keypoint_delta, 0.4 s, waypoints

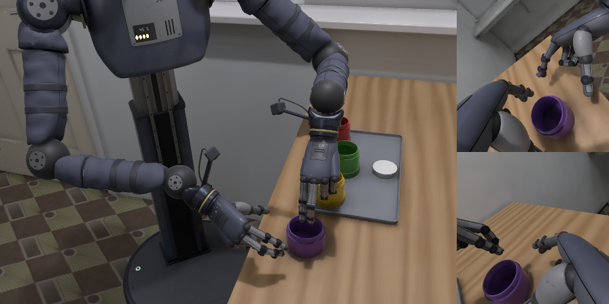R 35 720 707, 83 53 17, 20 0 -98, 96, tips 15 -12 123, 23 106 124, 6 106 125, -10 40 66, -21 39 60. L 122 683 751, 0 100 -1, 29 1 96, 96, tips 15 11 123, 24 -105 124, 6 -105 125, -10 -41 63, -21 -40 57. Base. Camera 792, -5 59 81, 100 8 0

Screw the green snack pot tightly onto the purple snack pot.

R509506503501501499500500499t500500500i499500500m499500500r500500500l500500501 L572493639522498492478500511t500499500i500501500m500501500r500501503l501500503 B500500500
